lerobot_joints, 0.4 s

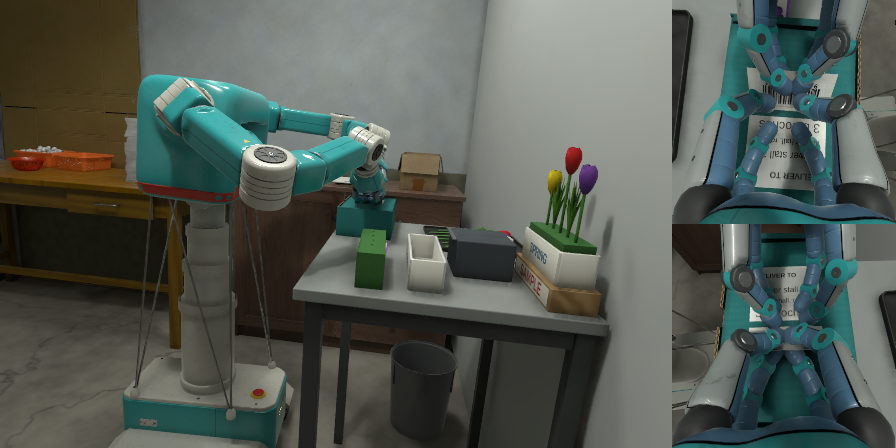R joints 53 48 -43 108 -89 59 -73, 463 -72 876, 9 76 -65, 65 -54 -54, 2, tips 0 -7 123, 8 0 122, 0 8 121, -8 0 121. L joints 82 38 -74 93 -76 47 -74, 472 -37 873, -2 -67 -74, -73 -50 47, 24, tips 0 20 124, 19 0 123, 0 -18 123, -19 0 123. Torso joints 350. Base. Camera 444 -1220 1043, -5 98 -21, 100 7 6
{"right_j1.pos": 52.6, "right_j2.pos": 48.2, "right_j3.pos": -43.2, "right_j4.pos": 107.9, "right_j5.pos": -88.6, "right_j6.pos": 58.6, "right_j7.pos": -72.5, "right_grip.pos": 1, "right_thumb_x.pos": 0.0, "right_thumb_y.pos": -6.8, "right_thumb_z.pos": 122.9, "right_index_x.pos": 8.3, "right_index_y.pos": 0.0, "right_index_z.pos": 122.4, "right_middle_x.pos": 0.0, "right_middle_y.pos": 8.4, "right_middle_z.pos": 120.6, "right_ring_x.pos": -8.0, "right_ring_y.pos": 0.0, "right_ring_z.pos": 121.1, "left_j1.pos": 82.2, "left_j2.pos": 38.1, "left_j3.pos": -74.3, "left_j4.pos": 92.7, "left_j5.pos": -75.7, "left_j6.pos": 46.8, "left_j7.pos": -74.3, "left_grip.pos": 19, "left_thumb_x.pos": 0.0, "left_thumb_y.pos": 19.9, "left_thumb_z.pos": 123.5, "left_index_x.pos": 19.2, "left_index_y.pos": 0.0, "left_index_z.pos": 123.1, "left_middle_x.pos": 0.0, "left_middle_y.pos": -17.8, "left_middle_z.pos": 122.5, "left_ring_x.pos": -18.8, "left_ring_y.pos": 0.0, "left_ring_z.pos": 122.9, "t1.pos": 349.6, "forward.pos": 0.0, "left.pos": 0.0, "turn_left.pos": 0.0}

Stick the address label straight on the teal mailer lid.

{"right_j1.pos": 51.9, "right_j2.pos": 49.9, "right_j3.pos": -42.1, "right_j4.pos": 108.5, "right_j5.pos": -87.0, "right_j6.pos": 59.1, "right_j7.pos": -73.6, "right_grip.pos": 27, "right_thumb_x.pos": 0.0, "right_thumb_y.pos": -26.8, "right_thumb_z.pos": 122.8, "right_index_x.pos": 23.6, "right_index_y.pos": 0.0, "right_index_z.pos": 123.0, "right_middle_x.pos": 0.0, "right_middle_y.pos": 26.3, "right_middle_z.pos": 122.3, "right_ring_x.pos": -28.3, "right_ring_y.pos": 0.0, "right_ring_z.pos": 122.7, "left_j1.pos": 81.8, "left_j2.pos": 37.6, "left_j3.pos": -74.5, "left_j4.pos": 92.3, "left_j5.pos": -75.7, "left_j6.pos": 46.7, "left_j7.pos": -74.6, "left_grip.pos": 31, "left_thumb_x.pos": 0.0, "left_thumb_y.pos": 19.5, "left_thumb_z.pos": 122.9, "left_index_x.pos": 19.5, "left_index_y.pos": 0.0, "left_index_z.pos": 123.2, "left_middle_x.pos": 0.0, "left_middle_y.pos": -31.7, "left_middle_z.pos": 126.5, "left_ring_x.pos": -27.6, "left_ring_y.pos": 0.0, "left_ring_z.pos": 125.8, "t1.pos": 349.3, "forward.pos": 0.1, "left.pos": 0.0, "turn_left.pos": 0.0}
